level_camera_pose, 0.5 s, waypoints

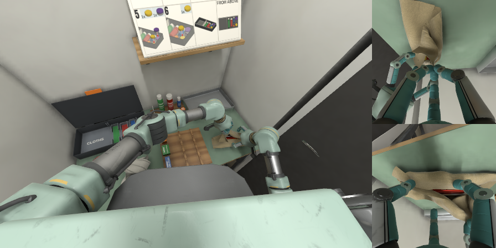R 322 684 366, -5 89 45, -91 -22 35, 86, tips 0 -51 147, 44 26 146, -44 25 147. L 238 630 399, 49 87 11, -61 25 75, 0, tips 0 8 148, 6 -5 149, -3 -1 147. Base. Head -5 55. Camera 1531, 0 82 57, 100 0 0
R581671342495589545409478535086t500500500i500500500m500500500 L559657350549587511439525575000t500500500i500500500m500500500 B500500500 E500500

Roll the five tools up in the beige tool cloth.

R580669347495589545409478535086i499500500m501500500 L559657350549587511439525575035t500473483i467521472m527514477
